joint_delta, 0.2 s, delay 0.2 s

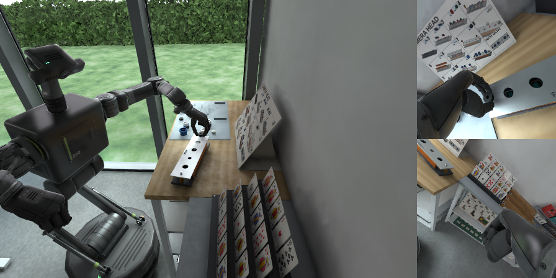R joints 120 94 -78 137 -83 80 -152, 343 -307 167, 0 0 -100, 94 33 0, 0, tips 21 44 80, 17 48 125, 6 43 74, -10 40 66, -22 39 59. L joints 94 79 -78 123 61 -77 62, 476 357 73, 1 -1 -100, -96 -27 -1, 19, tips 15 -28 124, 23 -63 126, 6 -63 125, -10 -43 56, -22 -42 51. Torso joints 184. Base. Camera 837 -506 654, -29 78 -55, 94 33 -3

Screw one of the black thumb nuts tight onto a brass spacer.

Rt500500500i500500500m500500500r500500500l500500500 L495514502499512535456485t502478493i499513496m500508497r500500500l500500500 B500500500
